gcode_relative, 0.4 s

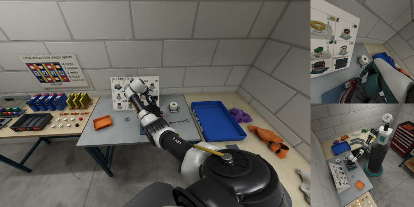R 591 -416 183, 0 0 -100, 6 -100 0, 7, tips 15 31 124, 15 63 126, 6 44 72, -10 39 65, -22 39 58. Base. Head -37 41. Camera 60 -55 733, 60 -45 -66, -60 -80 0

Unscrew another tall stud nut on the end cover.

G91 G1 X0.3 Y-0.3 Z-0.9 A0.0 B0.0 C0.4 S0.0
M100 (thumb) 0.0 3.6 0.1
M100 (index) 0.5 -8.2 0.2
M100 (middle) 0.0 -0.1 1.1
M100 (ring) 0.0 0.9 0.8
